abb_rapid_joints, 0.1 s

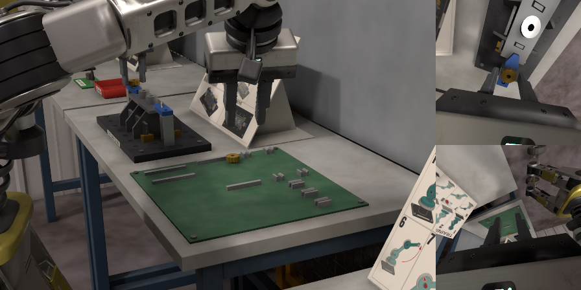R joints 138 65 -121 98 -48 91 -63, 399 -279 1128, -4 40 -92, -100 -8 1, 30. L joints 49 97 -62 46 -78 84 67, 208 754 951, 0 0 -100, -88 -47 0, 42. Torso joints 408. Base. Camera 294 -1198 1395, 7 95 -32, 100 -8 -4
T_ROB_R: MoveAbsJ [137.6,65.1,-120.7,98.0,-48.2,90.5,-62.7], vmax, fine, tool0;
T_ROB_R: g_MoveTo 29.9;
T_ROB_L: MoveAbsJ [48.8,97.4,-61.5,46.0,-77.8,84.4,67.3], vmax, fine, tool0;
T_ROB_L: g_MoveTo 41.8;
Set_torso [408.4];
Set_base [0.0,0.0,0.0];

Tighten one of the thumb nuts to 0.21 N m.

T_ROB_L: MoveAbsJ [47.1,97.5,-60.5,46.0,-77.2,84.1,94.3], vmax, fine, tool0;
Set_base [-0.3,0.0,0.0];
